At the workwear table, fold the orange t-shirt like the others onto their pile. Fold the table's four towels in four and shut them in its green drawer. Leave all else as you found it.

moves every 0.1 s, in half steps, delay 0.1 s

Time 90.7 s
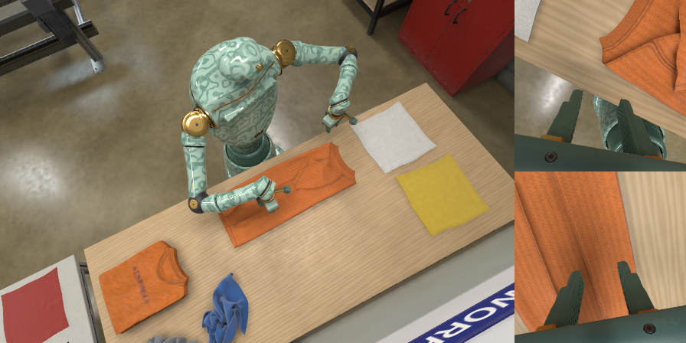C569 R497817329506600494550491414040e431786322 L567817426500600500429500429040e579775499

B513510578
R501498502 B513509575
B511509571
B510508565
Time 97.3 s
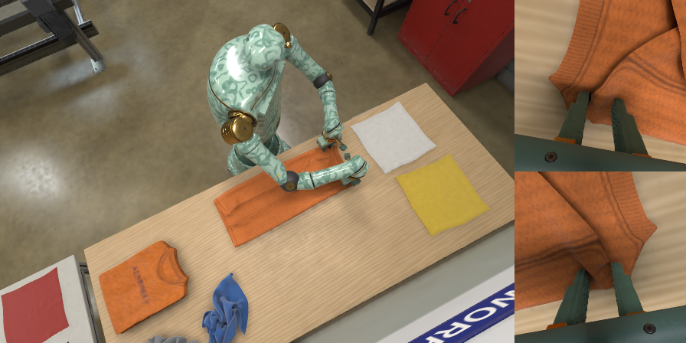C569 R581848361500600500590500544027e510800349 L560848408500600499410500456027e556804480

R500502500500500500494 L502504504502500499494
hold
hold
R500502500500500500494 L503504501500500500494
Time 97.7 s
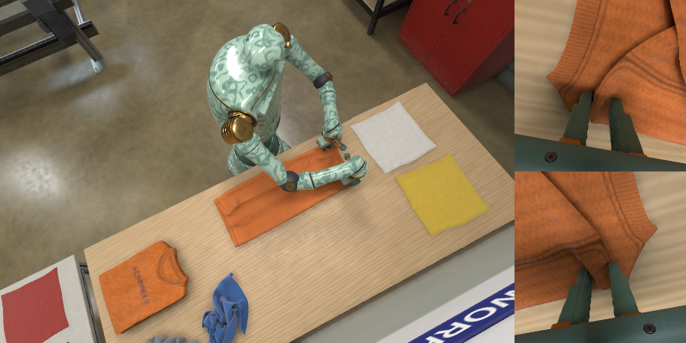C569 R581848361500600500590500544021e510800349 L560848408500600500410500457021e556804480

hold
hold
R500502500500500500494 L502504504501500497494
hold
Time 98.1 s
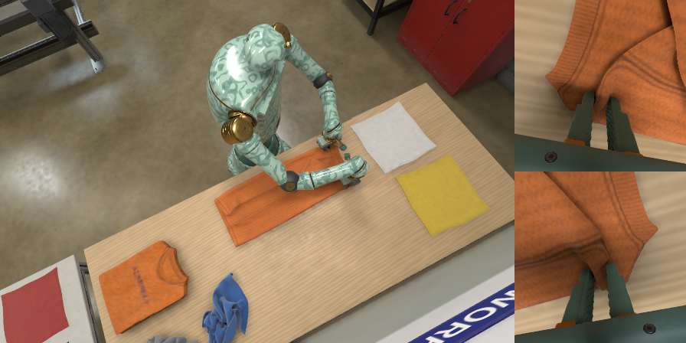C569 R581848361500600500590500544010e510800349 L560848408499600499410499457010e556804480

hold
R500504500500500500497 L501504502500500500497
R500504500500500500497 L501504502500500500497
hold
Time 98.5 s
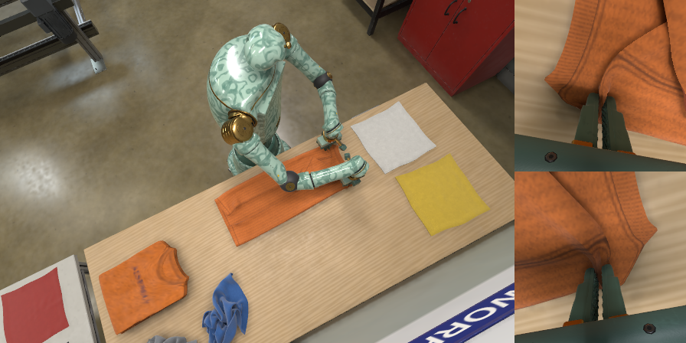C569 R581848361500600500590500544006e510800349 L560848408500600499410499457007e556804480

L503504501502500499500
hold
hold
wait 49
R496480497498502505500 L498482501498500505500
